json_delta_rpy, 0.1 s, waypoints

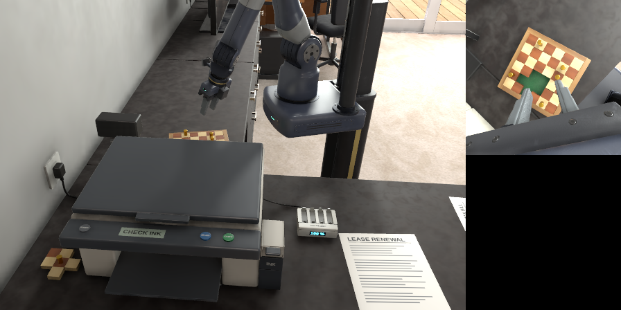R 391 20 181, 23 -27 -94, -77 -64 0, 40. Base. Camera 614 1339 855, -19 -82 -54, -97 23 0

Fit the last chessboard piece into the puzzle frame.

{"arm": {"position": {"x": 25.5, "y": 74.5, "z": 46.8}, "rotation": {"roll": -1.6, "pitch": -1.1, "yaw": 33.7}}}
